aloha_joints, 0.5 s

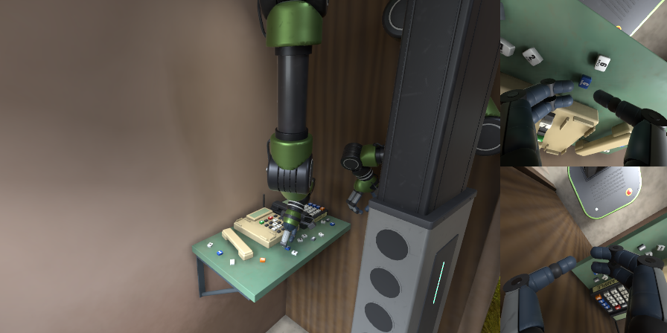R joints -18 -42 119 -31 -103 -51, 153 -255 928, 0 0 -100, 36 93 0, 18, tips 0 -18 130, 12 17 131, -12 17 130. L joints -54 0 70 -12 -107 -2, 288 8 820, 17 4 -98, -49 87 -5, 26, tips 0 22 130, 12 -21 131, -12 -21 130. Torso joints 826. Base. Camera -318 615 1392, 77 -56 -30, -59 -81 0
[-0.944, 0.004, 1.226, -0.204, -1.864, -0.043, 0.20, 0.000, 0.022, 0.130, 0.012, -0.021, 0.131, -0.012, -0.021, 0.130, -0.316, -0.729, 2.080, -0.537, -1.805, -0.892, 0.15, 0.000, -0.018, 0.130, 0.012, 0.017, 0.131, -0.012, 0.017, 0.130, 0.826, 0.000, 0.000, 0.000]

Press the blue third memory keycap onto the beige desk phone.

[-0.945, 0.024, 1.156, -0.196, -1.818, -0.023, 0.06, 0.000, 0.012, 0.130, 0.012, -0.011, 0.131, -0.012, -0.012, 0.130, -0.317, -0.729, 2.080, -0.537, -1.805, -0.891, 0.14, 0.000, -0.019, 0.130, 0.012, 0.017, 0.131, -0.012, 0.017, 0.131, 0.826, 0.000, 0.000, 0.000]
